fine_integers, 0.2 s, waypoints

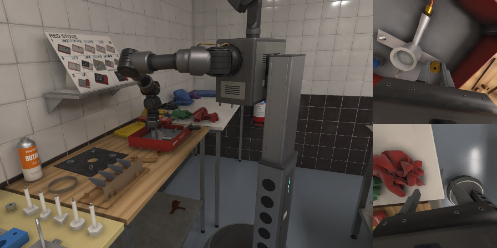R 403 -382 133, 16 -6 -98, -93 -34 -13, 76. L 492 235 44, 0 0 -100, -60 80 0, 24. Camera -444 1059 513, 62 -73 -30, -77 -64 -2
40294,-38154,13262,-25234,17836,-2633,7593,49245,23518,4426,9894,-29813,-18,2373

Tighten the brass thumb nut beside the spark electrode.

40306,-38151,13269,-25236,17838,-2636,7593,49352,23545,4416,12830,-28670,-19,3373
